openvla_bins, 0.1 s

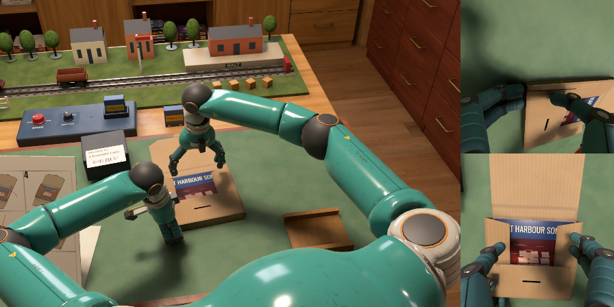R -87 32 1277, -6 66 75, 94 -22 27, 103, tips 0 -61 146, 12 59 147, -12 60 147. L -143 171 1197, 12 51 85, -30 -80 52, 36, tips 0 27 129, 12 -26 130, -12 -26 130. Base. Camera 920, 0 -76 -65

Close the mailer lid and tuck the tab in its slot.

130 119 135 135 117 127 180 128 130 128 128 125 128 128 125 128 128 128 128 128 128 128 90 128 128 128 128 128 128 128 128 128 128 128 128
